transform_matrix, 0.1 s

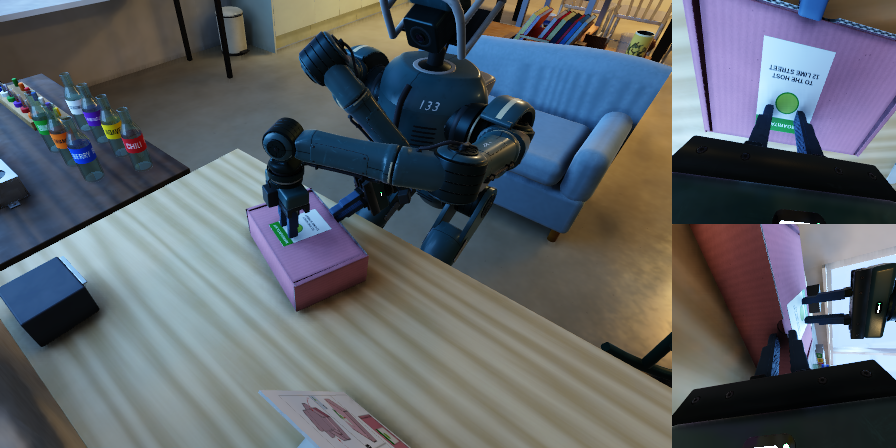R 387 35 77, 91 -25 -34, 33 -8 94, 14. L 501 4 92, 2 -1 -100, 28 96 0, 30. Base. Camera 870 500 671, -53 -51 -68, -71 71 2
right matrix: 0.264 0.326 0.908 0.387 0.965 -0.082 -0.251 0.035 -0.007 0.942 -0.336 0.077; gripper: 0.014
left matrix: -0.961 0.276 0.025 0.501 0.275 0.961 -0.008 0.004 -0.026 -0.001 -1.000 0.092; gripper: 0.030
base: 0.000 0.000 0.000

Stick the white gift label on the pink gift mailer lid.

right matrix: 0.265 0.325 0.908 0.390 0.964 -0.083 -0.252 0.034 -0.007 0.942 -0.335 0.078; gripper: 0.015
left matrix: -0.961 0.275 0.006 0.474 0.275 0.961 -0.004 0.011 -0.007 -0.002 -1.000 0.086
